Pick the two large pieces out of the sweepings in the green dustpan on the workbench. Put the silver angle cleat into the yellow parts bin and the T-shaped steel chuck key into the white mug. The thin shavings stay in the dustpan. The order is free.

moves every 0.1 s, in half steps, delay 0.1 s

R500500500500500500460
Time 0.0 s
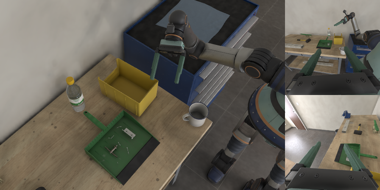C556 R519702400478540411408522533080e562739473 L624694330416524549548494587080e693748292

R491510494500502500460
R478526482500504500460
R464546470502508500460
R452560460502514500460
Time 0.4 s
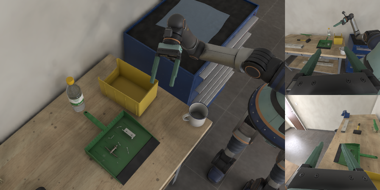C556 R516706397476540412409522535058e563740473 L624694330416524548548494587080e693748292

R445568453504520499500
R444574449504524497500
R446574449506530497500
R451572452506534499500
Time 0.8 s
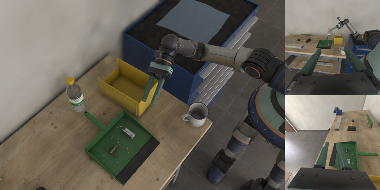C556 R504722387463544418416522550023e564742473 L624694330416524548548494587080e693748292

R457566455506536499500
R462560458506538497500
R467554463506538499500
R470550467506536499500
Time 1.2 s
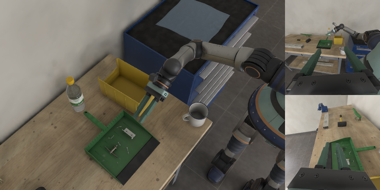C556 R495736377443548433433520571022e561738473 L624694330416524548548494587080e693748292

R473546473506536497500e463476466
R476542478506536497500e468510447
R478542478506536499500e475542429
R482542477506536499500e480556416
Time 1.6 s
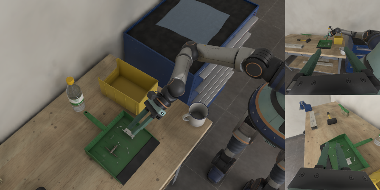C556 R489746371429552453455517588022e554735466 L624694330416524548548494587080e693748292

R486538478506534497500e486552415
R490532479506532497500e487528427
R492530481506528499500e476484447
R493528483506528499500e466452459
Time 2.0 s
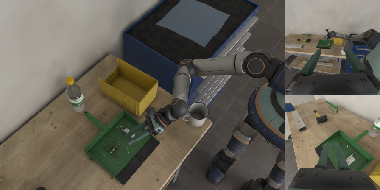C556 R486754366420555474478514597022e550744449 L624694330416524548548494587080e693748292

R492528487506530497500e465446454
R493532485506532497500e473458442
R495534483508534497500e483474428
R497532482508534497500e491486418
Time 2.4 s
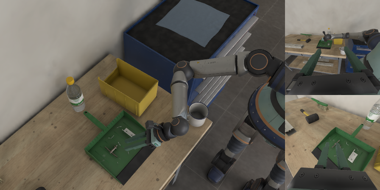C556 R484760362417556496502509600022e544735438 L624694330416524548548494587080e693748292

R497530484506534497500e499496415
R499530484506536497500e504496414
R499528484506534497500e509492415
R501524486506530497500e513490426
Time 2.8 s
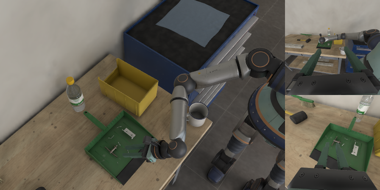C556 R483766359421557521529504596022e543733419 L624694330416524548548494587080e693748292

R502520489506524497500e513488437
R502514491504518497500e511488451
R501510494502514500500e511492459
R501508496502510500500e509494472
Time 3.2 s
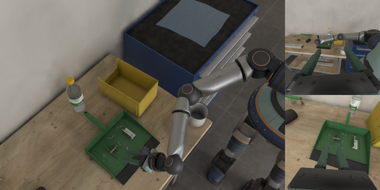C556 R484770356427557537545501589022e546730405 L624694330416524548548494587080e693748292

R501506496502506500500e507494482
R500502498e502494491
hold
hold
